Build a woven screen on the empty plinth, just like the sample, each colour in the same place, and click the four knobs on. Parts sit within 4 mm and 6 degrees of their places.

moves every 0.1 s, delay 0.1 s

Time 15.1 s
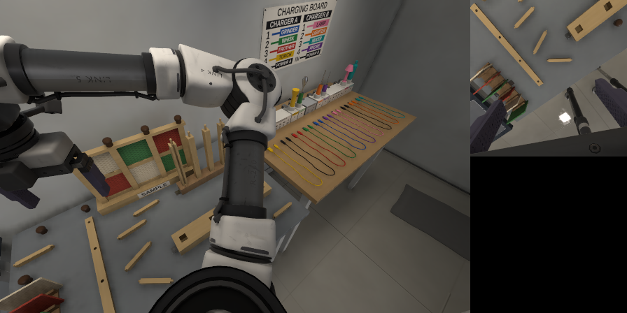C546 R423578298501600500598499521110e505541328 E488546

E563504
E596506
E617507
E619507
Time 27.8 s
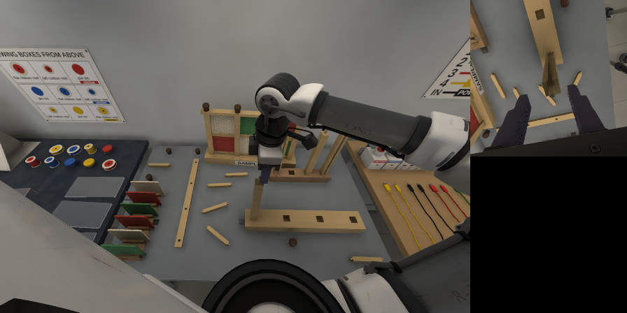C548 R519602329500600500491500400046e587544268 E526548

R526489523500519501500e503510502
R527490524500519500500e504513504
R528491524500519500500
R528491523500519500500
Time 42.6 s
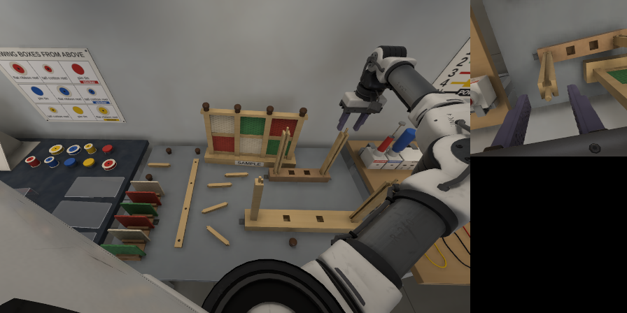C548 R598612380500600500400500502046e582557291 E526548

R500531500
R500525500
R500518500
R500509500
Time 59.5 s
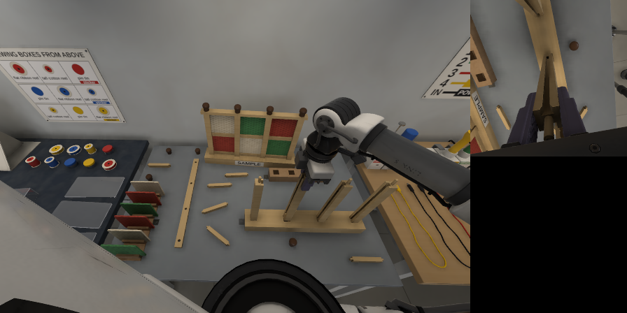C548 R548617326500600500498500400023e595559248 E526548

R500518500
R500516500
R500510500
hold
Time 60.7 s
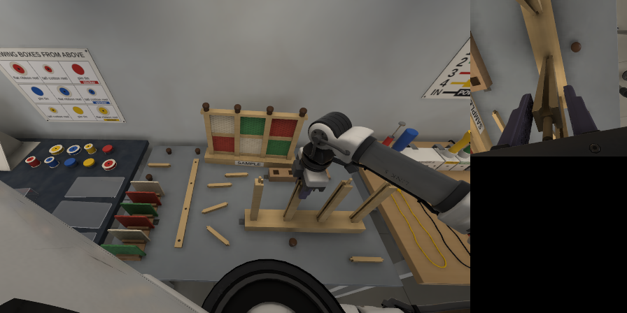C548 R548623326500600500498500400037e595561248 E526548

R500468500
R500463500
R497468500
R492478502499499500500
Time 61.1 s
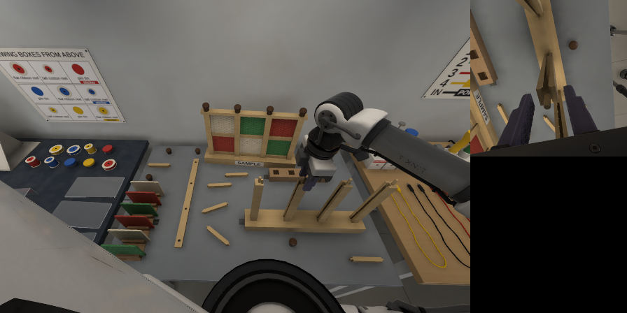C548 R547610326500600500498500400037e594555248 E526548

R479487505499497500500
R466490507500495500500
R453490509500493500500
R447490511500492500500
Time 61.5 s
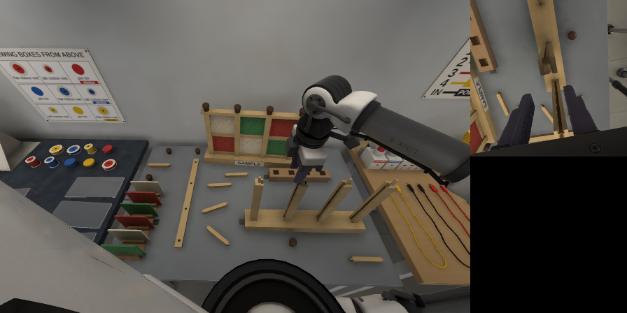C548 R535605328501600500504500400037e592551257 E526548

R443492512500491501500
R443496512500491501500
R443502511500491501500
R444508511500491500500e477504555
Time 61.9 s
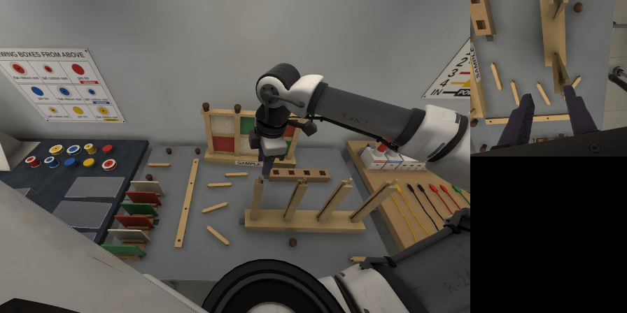C548 R513603333500600500516500401037e585546278 E526548

R445514511500492500500e476515557
R446520511500492501500e472517555
R449526510500492501500
R454531509501493500500
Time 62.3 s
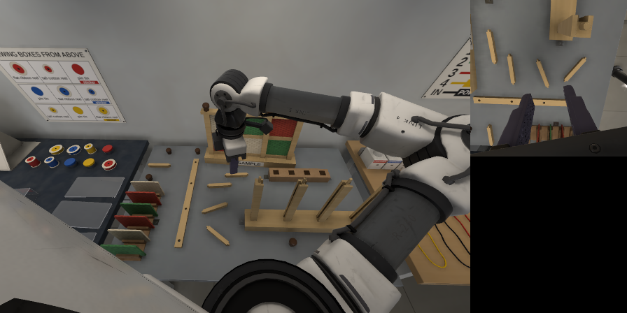C548 R491611337500600499527499404037e574551299 E526548

R462537508501494500500
R470542507500495501500
R480546505500497501500
R487548502
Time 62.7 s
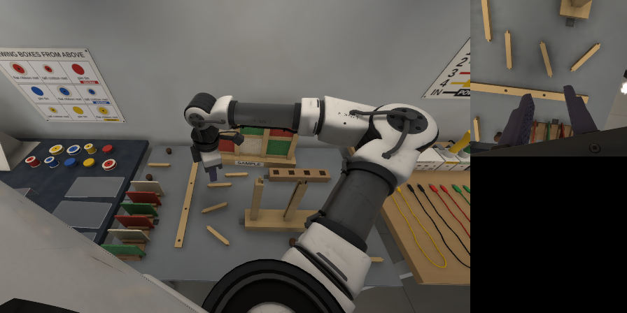C548 R479627340500600499534499406037e564558312 E526548

R493548501501499500500
R497548500
R500547500
R500547500
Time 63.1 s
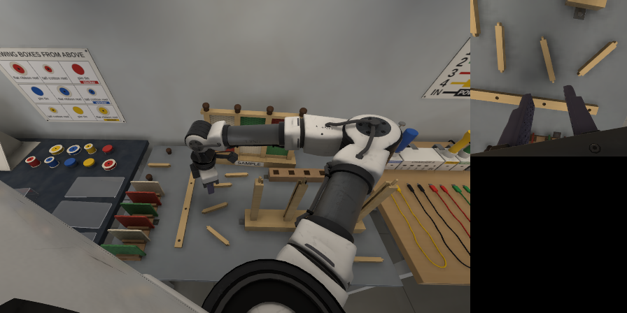C548 R477646340500600500535500406037e562567316 E526548

R500546500
R500545500
R500536500
R500526500
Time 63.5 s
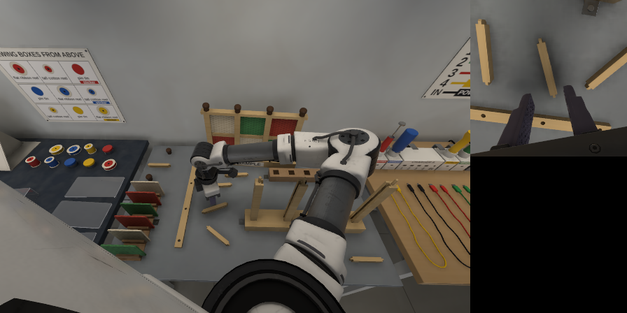C548 R477663340500600500535500406037e560576318 E526548

R500513500
hold
hold
R500500500
hold
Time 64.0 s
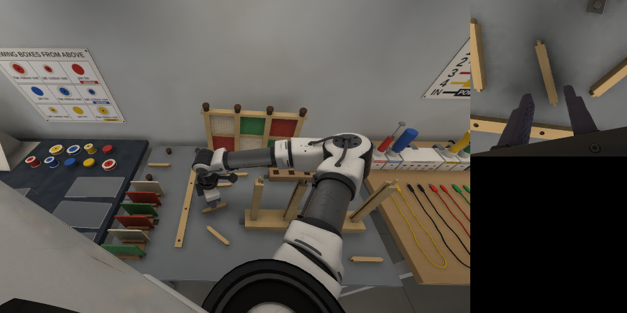C548 R477667340500600500535500406037e560578318 E526548

Re500497501
Re493484504
Re489470506
Re485464507
Re484465506
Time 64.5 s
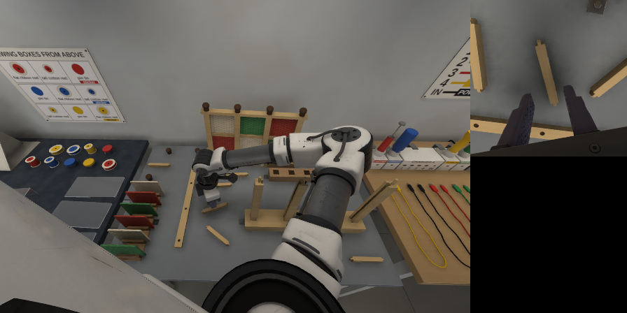C548 R477666340500600500535500406037e556569320 E526548

Re487474504
hold
hold
hold
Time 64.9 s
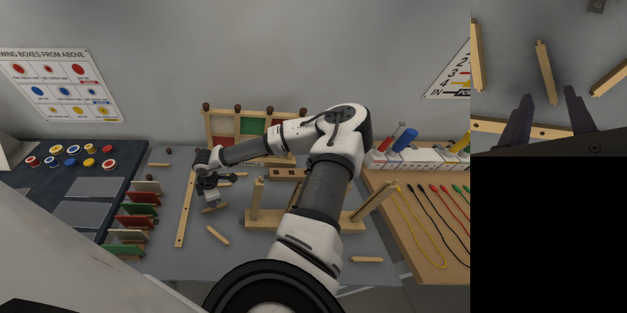C548 R477667340500600500535500406037e553562321 E526548

hold
R500509500
R500519500
R500528500
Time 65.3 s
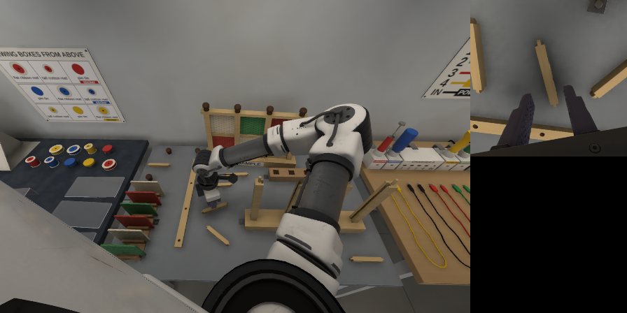C548 R477670340500600500535500406037e552565322 E526548

R500529500
R500526500
R500519499
R501510500500500500500
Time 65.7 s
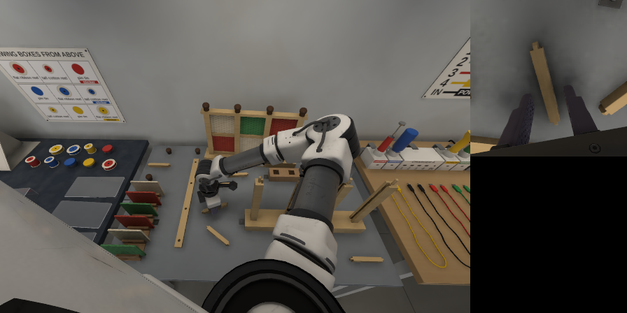C548 R477680340500600500535500406037e551571324 E526548

hold
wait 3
R500500500500500500463
hold
hold
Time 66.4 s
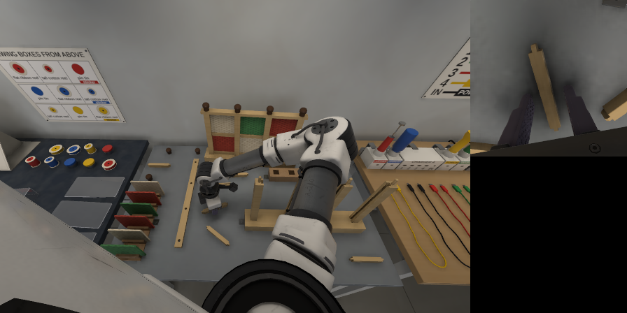C548 R477681340500600500535500406037e551572324 E526548

hold
hold
hold
R500498500
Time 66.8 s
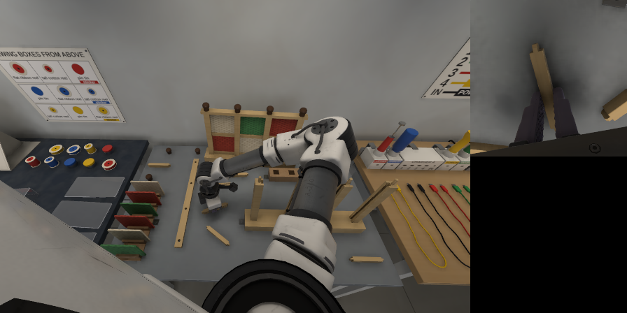C548 R477681340500600500535500406013e551572324 E526548

R500490500
R500479501
R502464501
R506452502
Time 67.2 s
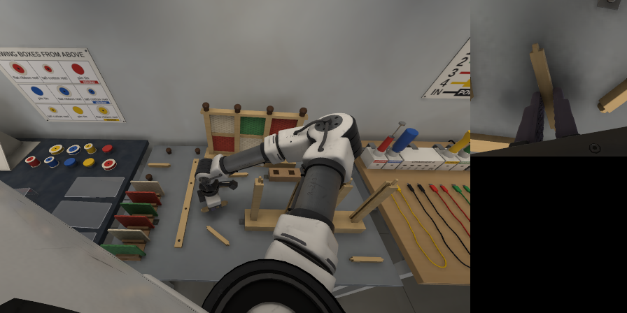C548 R477673340500600500535500406013e552567322 E526548

R511446502500501500500
R516445503
R522447505499502500500
R528449506499502500500e531481469
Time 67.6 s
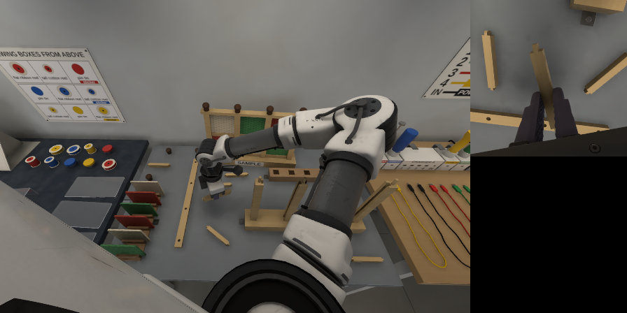C548 R483652341500600500533500406013e559552314 E526548

R535453508500503500500e535491466
R540457508500504500500e536502465
R544461510500504499500e532499464
R545463510499504500500e528498464
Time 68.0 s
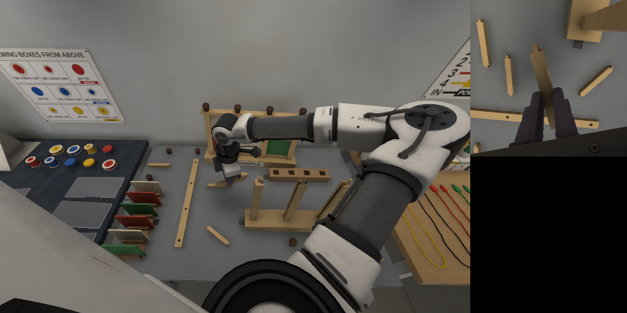C548 R498634344500600500529500404013e573550300 E526548

R547464510500504500500e526504466
R547465510500504500500e523504468
R547466509500504499500e518499470
R548466509499504499500e512491471
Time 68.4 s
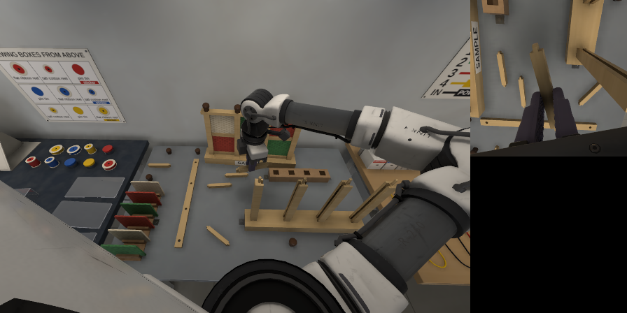C548 R516620348500600500524500403013e582551286 E526548

R549467506500504499500
R550469503500504500500
R551472498500505500500
R552475494500505500500
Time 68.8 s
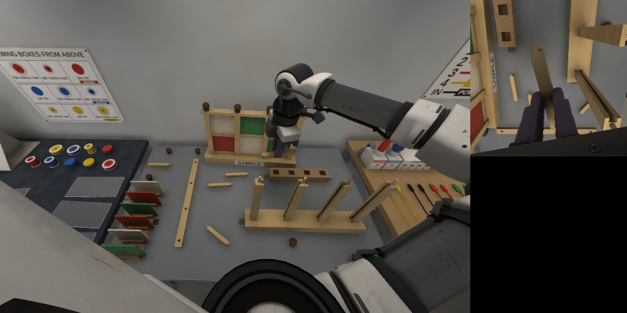C548 R536607350500600500518500402013e586547274 E526548

R553478489500505499500
R554482485500506499500
R554486480500506500500
R553489476499506500500
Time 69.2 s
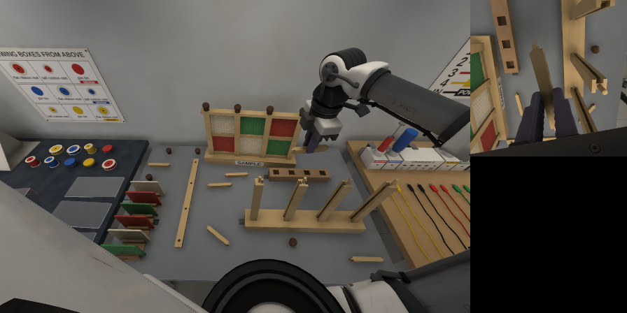C548 R557599344500600500511500401013e590546259 E526548

R552492474499505500500
R551494472500505499500
R551496471500505499500
R550496471500506500500
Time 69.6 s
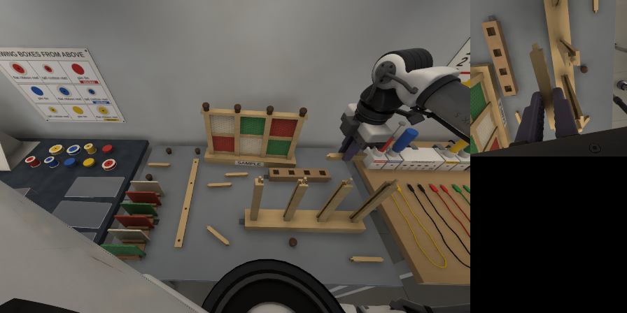C548 R578596333500600500503500400013e592548243 E526548

R543502475500505500500
R534509481500504500500
R520516488
R510518495
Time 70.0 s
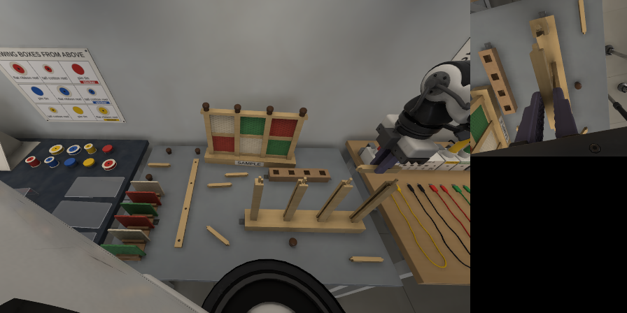C548 R592599325500600500498500400013e592551234 E526548

R503513498
hold
R500501500
hold
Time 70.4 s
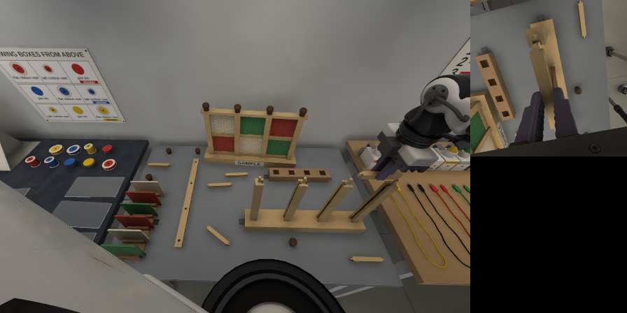C548 R592602324500600500498500400013e592553234 E526548

hold
R499508501
R499517502499500500500
R499523502
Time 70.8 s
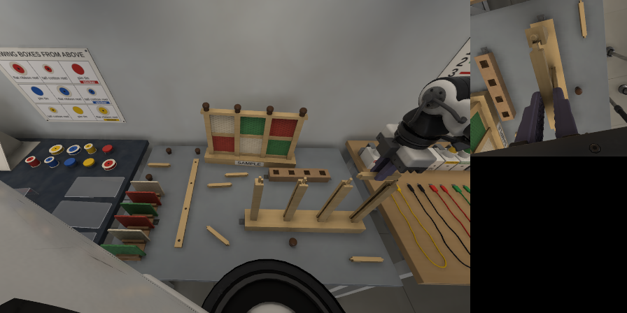C548 R592606325500600500498500400013e593554234 E526548

R499522502
R499519500
R500517500499500500500
R500522500495500500500
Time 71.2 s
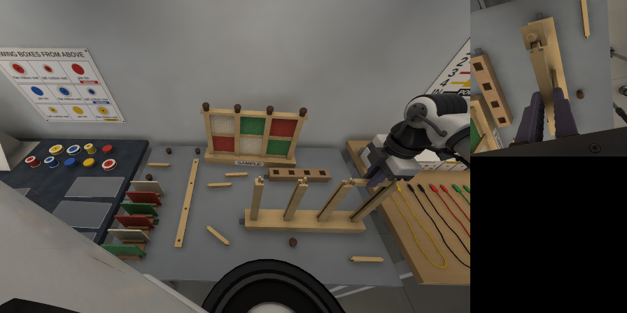C548 R592614325500600499498499400013e594558235 E526548

R500531500492500500500
R500538500492500500500
R500543500495500500500
R500546500
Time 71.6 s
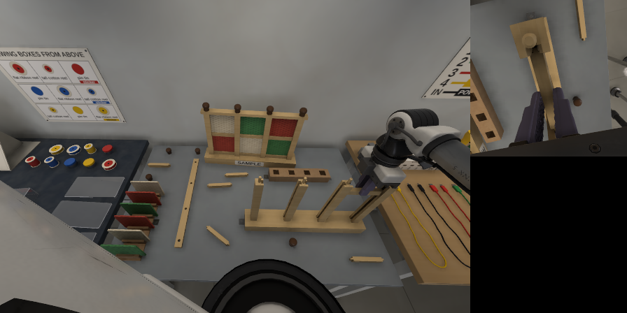C548 R592628325500599489498489401013e595563241 E526548

R500548500
R500549500
R500549500
R500549499
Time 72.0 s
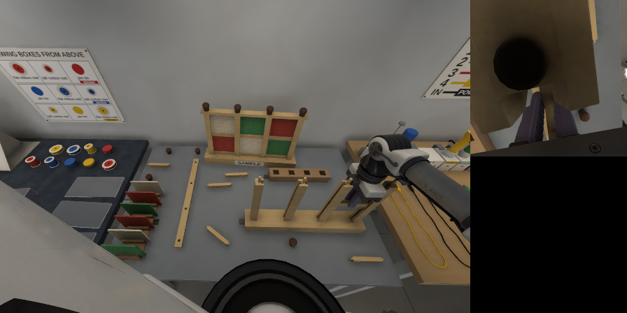C548 R592647325500599489498489401013e596572242 E526548

R500548499
R500545500
R499540500
R500531499
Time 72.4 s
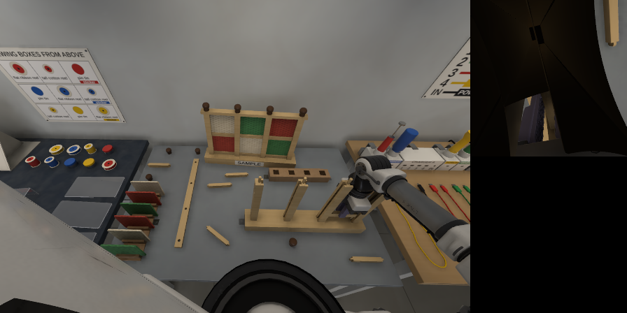C548 R592665325499599489498489401013e597581244 E526548

R500521499
R500510499
hold
hold
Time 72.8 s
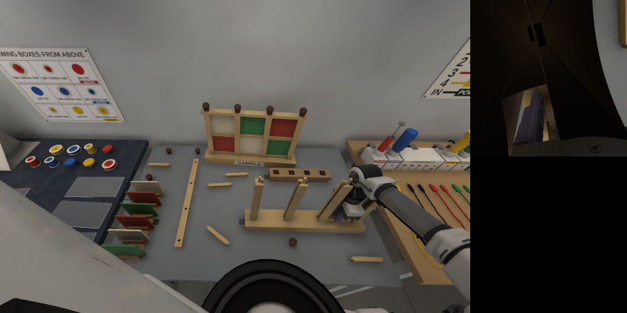C548 R592670325500599490498490401013e597584245 E526548

R500501500499500500523
hold
hold
hold
hold
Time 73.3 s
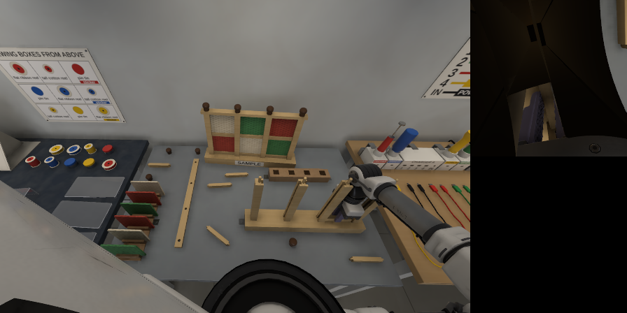C548 R592671325500599489498489401028e596584245 E526548

hold
R500493500
R500484500501500500500
R500469500
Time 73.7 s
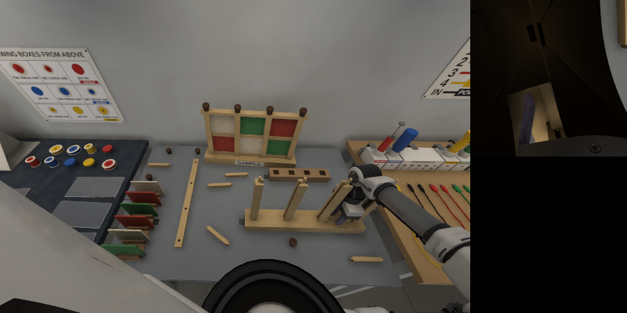C548 R592669325500599489498489401036e597583245 E526548

R500455500501500500500
R501445500501500500500
R500441500501500500500
R500440500501500500500
